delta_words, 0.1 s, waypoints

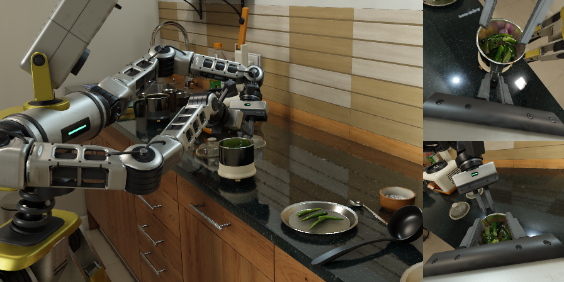R 55 401 1427, 42 53 74, 87 0 -50, 53. L 77 456 1500, -19 81 -56, -95 0 33, 14. Camera 545, -1 29 96, 100 4 0

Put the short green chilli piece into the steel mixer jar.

R left 5 up 19 near 10 tipaway 0 open 9 L away 1 cw 1 close 4
